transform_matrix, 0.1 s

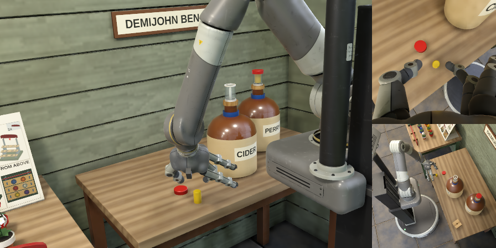R 373 269 93, 51 -32 -80, -53 -85 0, 57, tips 0 -41 176, 30 125 157, 0 39 178, -30 125 157. Camera -585 755 612, 85 -42 -30, -46 -89 -6
matrix: 0.676 -0.532 0.510 0.373 -0.426 -0.847 -0.320 0.269 0.602 -0.001 -0.798 0.093; gripper: 0.057; thumb: 0.000 -0.041 0.176; index: 0.030 0.125 0.157; middle: 0.000 0.039 0.178; ring: -0.030 0.125 0.157

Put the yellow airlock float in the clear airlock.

matrix: 0.679 -0.525 0.513 0.365 -0.420 -0.851 -0.316 0.266 0.603 -0.001 -0.798 0.092; index: 0.030 0.124 0.158
